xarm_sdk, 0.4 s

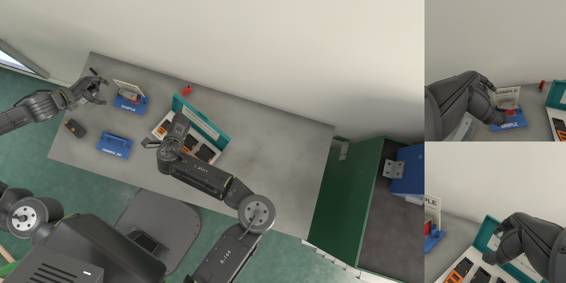R 491 125 966, 17 39 -91, 98 6 21, 27, tips 13 11 105, 13 66 105, 5 37 63, -8 34 55, -18 33 50. L 432 352 1021, 29 -51 -81, -87 -50 0, 34, tips 13 -7 104, 13 -71 105, 5 -36 62, -8 -33 56, -18 -32 51. Base. Camera 370 -91 1911, 14 7 -99, 56 -83 2
right.set_servo_cartesian([491.3, 124.6, 966.3, 167.2, -21.6, 98.2])
right.set_gripper_position(286)
right.move_thumb(12.7, 11.5, 104.6)
right.move_index(12.5, 65.8, 105.3)
right.move_middle(5.5, 36.7, 62.6)
right.move_ring(-8.0, 33.7, 55.1)
right.move_little(-17.6, 32.7, 50.3)
left.set_servo_cartesian([432.4, 352.2, 1021.2, 179.9, -36.0, -60.2])
left.set_gripper_position(355)
left.move_thumb(12.9, -7.4, 104.4)
left.move_index(13.0, -71.3, 105.3)
left.move_middle(5.2, -36.2, 62.0)
left.move_ring(-8.3, -33.4, 55.7)
left.move_little(-18.1, -32.5, 50.5)
base.move(0.0, 0.0, 0.0)

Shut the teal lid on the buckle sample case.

right.set_servo_cartesian([549.6, 48.4, 978.3, 152.7, -16.7, 112.6])
right.set_gripper_position(235)
right.move_thumb(12.8, 14.5, 104.6)
right.move_index(12.5, 64.6, 105.4)
right.move_middle(4.5, 36.7, 62.6)
right.move_ring(-8.0, 33.9, 54.6)
right.move_little(-17.8, 32.7, 50.6)
left.set_servo_cartesian([432.6, 351.8, 1021.2, 179.9, -35.9, -60.1])
left.set_gripper_position(354)
left.move_thumb(13.0, -7.5, 104.5)
left.move_index(13.1, -71.5, 105.3)
left.move_middle(5.2, -36.5, 61.4)
left.move_ring(-8.3, -33.3, 55.6)
left.move_little(-17.9, -32.4, 50.5)
